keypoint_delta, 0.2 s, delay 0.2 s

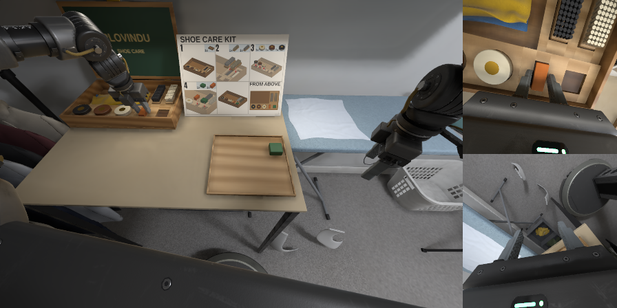R 362 358 247, 0 100 0, -56 0 -83, 70. L -356 419 554, 1 97 26, 100 0 -3, 32. Base. Head 10 52. Camera 1380, 0 79 62, 100 0 0

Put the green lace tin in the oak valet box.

R500500500 L528469488506500500497500501 B500500500
